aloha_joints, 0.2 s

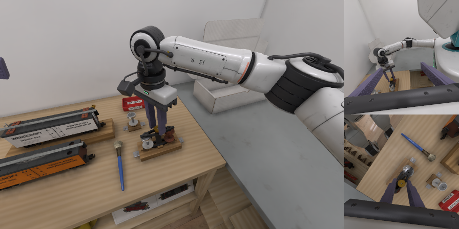R joints 95 5 -82 77 -87 99 -64, 465 31 115, 0 0 -100, 69 73 0, 35. L joints 48 54 33 141 -53 90 17, 249 166 385, 42 -85 -32, -91 -42 -7, 128. Torso joints 294. Base. Camera 154 -4 450, 75 -4 -67, -5 -100 0
[0.837, 0.944, 0.576, 2.462, -0.923, 1.571, 0.299, 1.00, 1.652, 0.083, -1.437, 1.348, -1.520, 1.724, -1.111, 0.27, 0.294, 0.000, 0.000, 0.000]

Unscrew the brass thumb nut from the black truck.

[0.837, 0.944, 0.575, 2.462, -0.923, 1.571, 0.299, 1.00, 1.657, 0.084, -1.444, 1.350, -1.514, 1.718, -0.648, 0.27, 0.294, 0.000, 0.000, 0.000]
